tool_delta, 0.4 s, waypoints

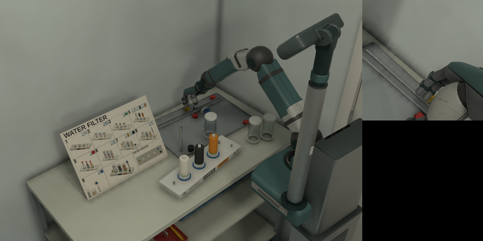R 33 1258 1752, 0 100 -2, -60 1 80, 40, tips 15 19 124, 24 74 125, 6 75 125. Base. Camera 1378, -1 61 79, 100 1 0

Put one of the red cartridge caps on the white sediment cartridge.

R439539542499499510501t500500500i500500500m500500500
